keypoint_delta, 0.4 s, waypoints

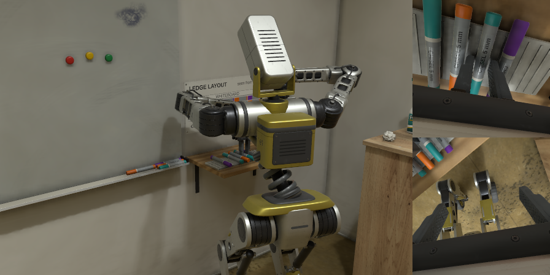R 313 424 1656, 0 100 0, 97 0 24, 110. L 169 582 1745, 0 100 0, 81 0 59, 23. Base. Camera 608, 0 28 96, 100 1 0

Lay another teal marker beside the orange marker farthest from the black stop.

R500500500 L501500499489500495508500509 B500500500
